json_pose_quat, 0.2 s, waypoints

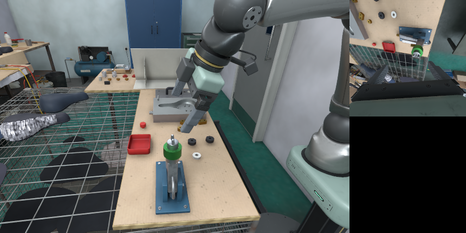R 620 115 295, 35 -24 -91, -10 95 -29, 110. Base. Camera 671 506 494, -8 -87 -49, -100 8 2
{"arm": {"position": [0.620, 0.115, 0.295], "rotation": [0.167, -0.073, 0.974, -0.137], "gripper": 0.110}, "base": [0.000, 0.000, 0.000]}

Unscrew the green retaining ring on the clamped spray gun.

{"arm": {"position": [0.622, 0.116, 0.290], "rotation": [0.165, 0.098, 0.977, -0.094]}}
